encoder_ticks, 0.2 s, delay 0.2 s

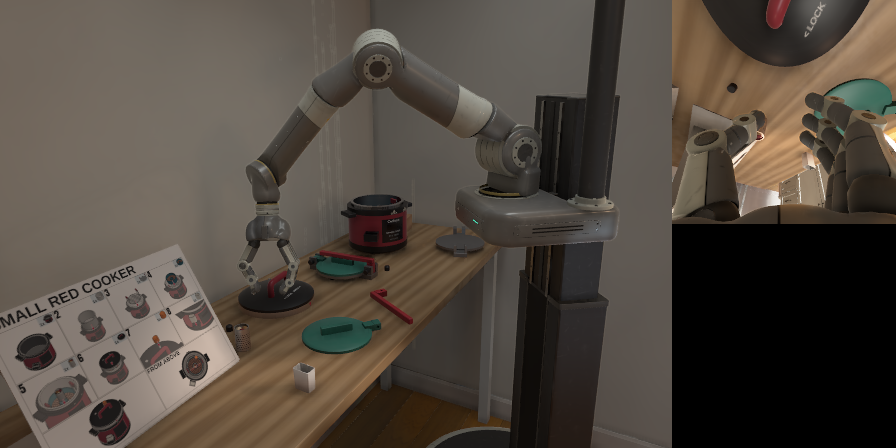R joints -13 51 -31 94 34 60 125, 651 -28 119, 3 22 -97, -100 8 -2, 50, tips 0 -38 176, 30 36 178, 0 35 178, -30 36 178. Torso joints 894. Base. Camera 553 1142 607, -6 -96 -28, -100 8 -5
1896,2631,1698,3116,2430,2729,3469,50,0,-38,176,30,36,178,0,35,178,-30,36,178,894,0,0,2048

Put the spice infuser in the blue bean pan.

1803,2716,1669,2986,2454,2759,3689,50,0,-38,176,30,36,178,0,36,178,-30,36,178,894,0,0,2048
